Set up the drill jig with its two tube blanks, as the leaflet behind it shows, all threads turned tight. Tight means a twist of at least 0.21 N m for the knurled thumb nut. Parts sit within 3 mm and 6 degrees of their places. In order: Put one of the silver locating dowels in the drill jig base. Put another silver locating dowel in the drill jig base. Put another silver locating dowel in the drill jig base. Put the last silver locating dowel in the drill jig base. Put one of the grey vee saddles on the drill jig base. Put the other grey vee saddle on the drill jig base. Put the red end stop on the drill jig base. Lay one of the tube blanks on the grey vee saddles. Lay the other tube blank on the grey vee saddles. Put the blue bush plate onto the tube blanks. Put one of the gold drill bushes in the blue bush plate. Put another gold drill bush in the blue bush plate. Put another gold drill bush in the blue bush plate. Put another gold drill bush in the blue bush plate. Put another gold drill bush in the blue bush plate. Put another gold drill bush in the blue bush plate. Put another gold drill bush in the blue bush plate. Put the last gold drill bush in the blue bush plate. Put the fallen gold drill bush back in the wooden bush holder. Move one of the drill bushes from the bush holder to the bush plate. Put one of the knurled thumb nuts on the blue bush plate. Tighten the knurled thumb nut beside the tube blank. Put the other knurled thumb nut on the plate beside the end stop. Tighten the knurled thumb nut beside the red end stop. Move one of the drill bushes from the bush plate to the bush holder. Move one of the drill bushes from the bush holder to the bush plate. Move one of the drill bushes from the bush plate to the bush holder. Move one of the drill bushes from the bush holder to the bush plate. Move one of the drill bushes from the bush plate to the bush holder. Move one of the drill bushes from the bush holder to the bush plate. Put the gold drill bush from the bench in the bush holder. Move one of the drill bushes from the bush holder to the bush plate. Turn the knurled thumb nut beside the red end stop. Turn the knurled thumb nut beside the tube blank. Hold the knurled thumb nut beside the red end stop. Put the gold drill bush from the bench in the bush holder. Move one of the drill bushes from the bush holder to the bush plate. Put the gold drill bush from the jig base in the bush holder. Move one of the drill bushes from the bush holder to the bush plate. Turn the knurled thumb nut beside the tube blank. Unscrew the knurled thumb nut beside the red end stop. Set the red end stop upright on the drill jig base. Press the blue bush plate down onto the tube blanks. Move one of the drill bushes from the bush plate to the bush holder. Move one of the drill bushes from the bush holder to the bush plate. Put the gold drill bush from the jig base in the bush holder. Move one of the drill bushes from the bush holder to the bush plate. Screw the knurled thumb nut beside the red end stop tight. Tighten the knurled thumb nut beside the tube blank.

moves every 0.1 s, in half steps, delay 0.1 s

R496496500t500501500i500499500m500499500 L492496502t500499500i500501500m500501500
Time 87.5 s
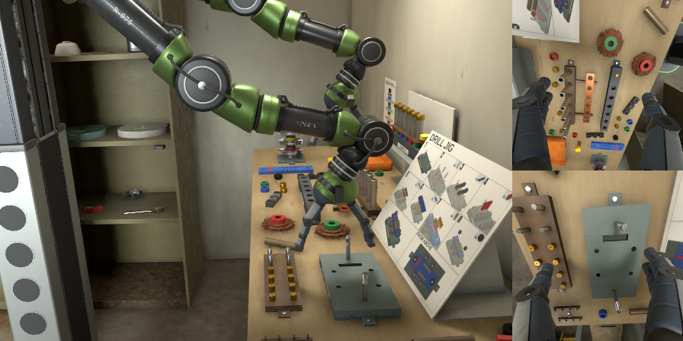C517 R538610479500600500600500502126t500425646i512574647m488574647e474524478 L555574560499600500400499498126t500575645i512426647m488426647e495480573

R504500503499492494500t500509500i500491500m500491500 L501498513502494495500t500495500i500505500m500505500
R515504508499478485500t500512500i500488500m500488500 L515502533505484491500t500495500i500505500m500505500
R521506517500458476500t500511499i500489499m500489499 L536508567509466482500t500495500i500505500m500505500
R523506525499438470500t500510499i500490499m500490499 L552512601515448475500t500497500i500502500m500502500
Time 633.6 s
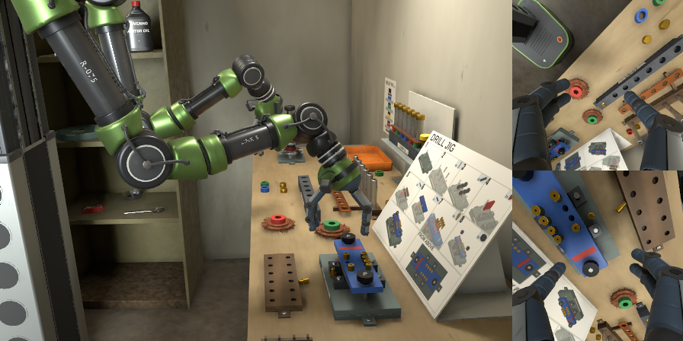C517 R540605487500600500412500547091t500446645i512554647m488553646e443557465 L508583585500600500575500566078t500548646i512453647m488453647e416563564

R425518454500594500500t500512491i500488494m500488491
R435540460500594500500t500513485i500487487m500487485
R444558467500594500500t500512489i500488487m500489489
R459572475500592500500t500511493i500490490m500489493
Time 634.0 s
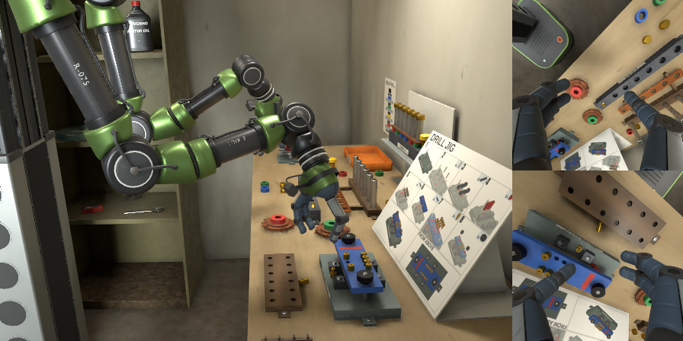C517 R529607480501600501445500584056t500463636i512537640m488535637e438559463 L508583585500600500575500566078t500548646i512453647m488453647e416563564

R472576482498588501500t500510498i500490496m500490498
R483572488498580501500t500506499i500491498m500494499
R489564492498568501500t500505500i500494500m500495500
R493552494500550500500t500505500i500495500m500495500
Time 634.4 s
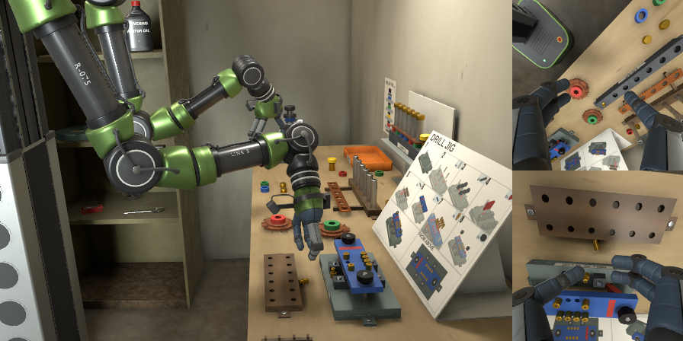C517 R523618477501600500489500599031t500475630i512525631m488523631e440558464 L508583585500600500575500566078t500548646i512453647m488453647e416563564

R496540495500536500500t500503499i500499500m500498500
R496526497t500508496i500494498m500495498
Rt500502499i500498499m500498499
Rt500505498i500496498m500496498
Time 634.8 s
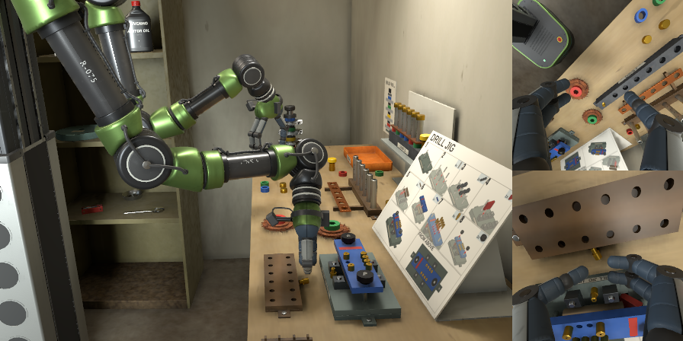C517 R523625476500600500513500599022t500481628i512520630m488519630e444556465 L508583585500600500575500566078t500548646i512453647m488453647e416563564

Rt500497502i500500501m500501501
hold
Rt500497502
R498500501
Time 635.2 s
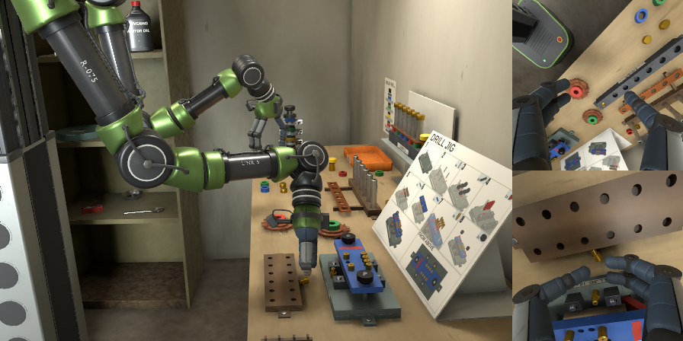C517 R523626476500600500514500599020t500481629i512518630m488518630e445556465 L508583585500600500575500566078t500548646i512453647m488453647e416563564

R498508501
R500516500
R500522500
R500526500
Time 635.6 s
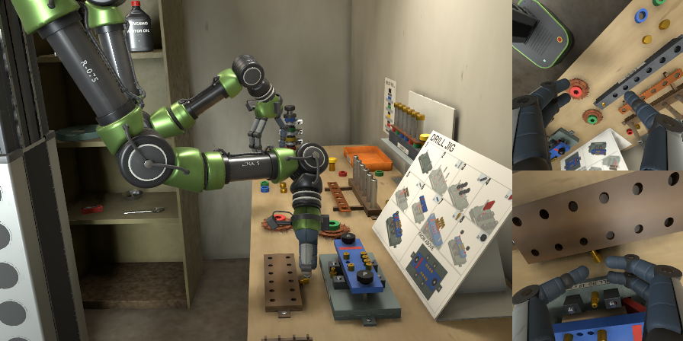C517 R523628476500600500514500599021t500480629i512518631m488519630e445556465 L508583585500600500575500566078t500548646i512453647m488453647e416563564

R500526500
R497526499
R497520499
R497514499
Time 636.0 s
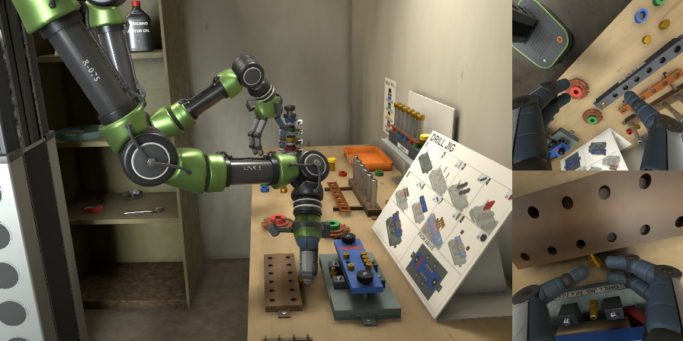C517 R523632476500600500514500599021t500480629i512518631m488519630e446555465 L508583585500600500575500566078t500548646i512453647m488453647e416563564

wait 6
R497500499
hold
R497502499
hold
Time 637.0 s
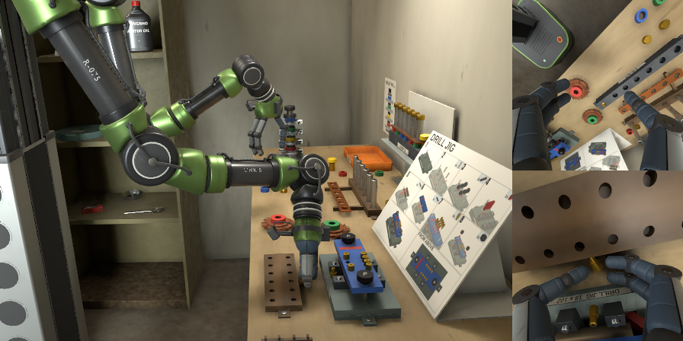C517 R523633476500600500514500599021t500480629i512518631m488519630e447555465 L508583585500600500575500566078t500548646i512453647m488453647e416563564

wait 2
Rt500505500i500495500m500495500
hold
Rt500505500i500495500m500495500
Rt500504500i500495500m500495500
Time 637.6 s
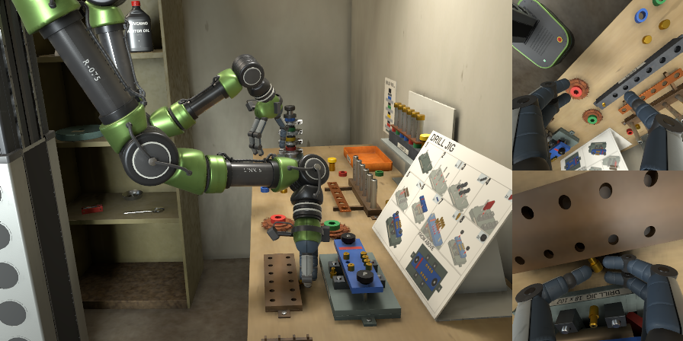C517 R523634476500600500514500599013t500485629i512514631m488515630e447555465 L508584585500600500575500566078t500548646i512453647m488453647e416563564

Rt500504500i500495500m500495500
Rt500504501i500495500m500495500
Rt500499500i500500499m500495500
Ri500500499m500495500
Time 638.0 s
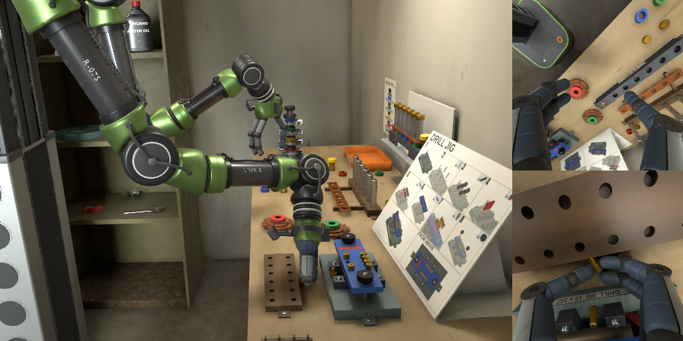C517 R523633476500600500514500599005t500488630i512511632m488509630e447555465 L508583585500600500575500566078t500548646i512453647m488453647e416563564

Rt500501500i500498499m500498500
Rt500503499i500497499m500500499
Rt500504499i500496499m500500499
Ri500496498
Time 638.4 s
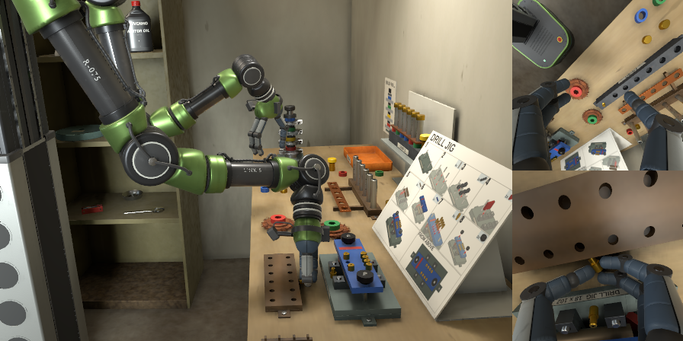C517 R523634476500600500514500599004t500488629i512511631m488506630e447555465 L508584585500600500575500566078t500548646i512453647m488453647e416563564

hold
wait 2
R499500498
hold
hold
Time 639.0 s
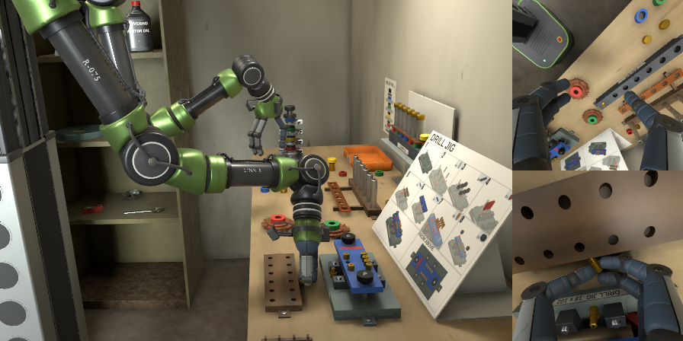C517 R523634476500600500514500599003t500489629i512511631m488506630e447555465 L508583585500600500575500566078t500548646i512453647m488453647e416563564

hold
hold
R497492499
R497486499
R497478499
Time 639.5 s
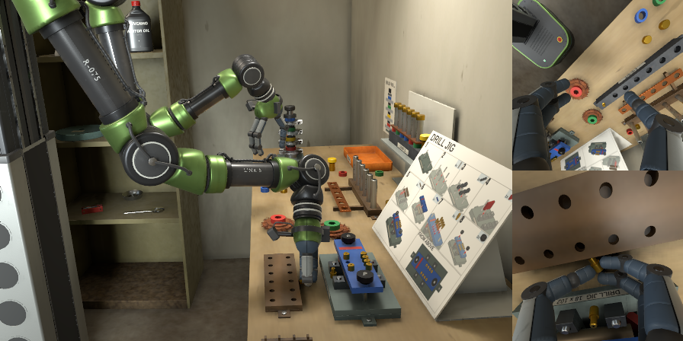C517 R523633476500600500514500599003t500489629i512511631m488506630e447555465 L508584585500600500575500566078t500548646i512453647m488453647e416563564

R497476499
R498480501
hold
hold
